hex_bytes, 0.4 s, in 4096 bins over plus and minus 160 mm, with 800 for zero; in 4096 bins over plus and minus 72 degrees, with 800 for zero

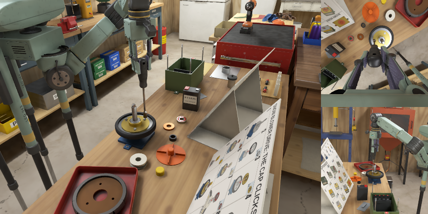R -65 285 724, 0 100 -1, -87 -1 -49, 31. Base. Camera 570, -1 53 85, 100 2 0

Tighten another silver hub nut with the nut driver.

7E080680A80780C2C4D12800800800
